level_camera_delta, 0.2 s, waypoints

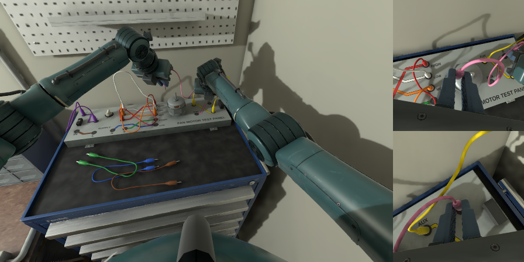R 57 389 636, 9 78 62, 99 0 -15, 11. L -118 290 563, 16 78 60, 97 0 -26, 10. Base. Head 0 43. Camera 1426, 0 68 73, 100 0 0

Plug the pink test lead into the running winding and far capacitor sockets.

R500501500500500500489 L500500500500500500490 B500500500
